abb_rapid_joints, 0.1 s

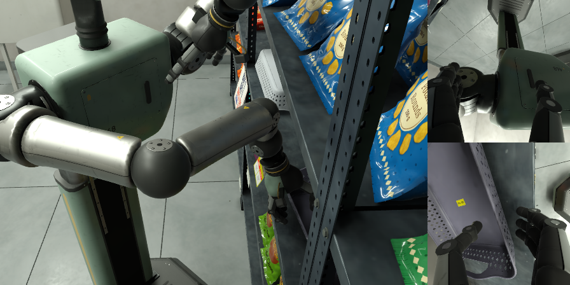R joints 93 -15 -98 83 -71 -18 -32, 476 236 978, 33 23 -91, -71 -57 -41, 59, tips 0 -39 145, 23 38 146, 0 38 147, -23 38 147. L joints -16 131 68 135 -56 91 -64, 186 163 1313, -54 -10 -84, 14 -99 3, 126, tips 0 76 145, 23 -74 147, 0 -74 147, -23 -74 147. Torso joints 779. Camera 821 -410 1760, -55 56 -62, 72 69 -2
T_ROB_R: MoveAbsJ [92.8,-15.0,-97.7,83.1,-70.7,-17.8,-31.8], vmax, fine, tool0;
T_ROB_R: g_MoveTo 59.3;
T_ROB_R: Set_thumb [0.0,-38.8,145.3];
T_ROB_R: Set_index [23.0,38.3,146.4];
T_ROB_R: Set_middle [0.0,38.1,146.9];
T_ROB_R: Set_ring [-23.0,38.1,147.0];
T_ROB_L: MoveAbsJ [-16.1,131.5,67.7,134.6,-55.6,90.9,-64.0], vmax, fine, tool0;
T_ROB_L: g_MoveTo 126.1;
T_ROB_L: Set_thumb [0.0,75.7,144.9];
T_ROB_L: Set_index [23.0,-74.1,146.5];
T_ROB_L: Set_middle [0.0,-74.1,146.5];
T_ROB_L: Set_ring [-23.0,-74.1,146.5];
Set_torso [778.7];

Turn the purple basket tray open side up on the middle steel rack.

T_ROB_R: MoveAbsJ [93.1,-12.8,-97.8,88.1,-69.5,-21.7,-29.9], vmax, fine, tool0;
T_ROB_R: Set_thumb [0.0,-39.1,145.3];
T_ROB_R: Set_index [23.0,38.0,146.4];
T_ROB_R: Set_ring [-23.0,38.3,147.1];
T_ROB_L: MoveAbsJ [-16.2,131.5,67.8,134.6,-55.5,90.9,-63.8], vmax, fine, tool0;
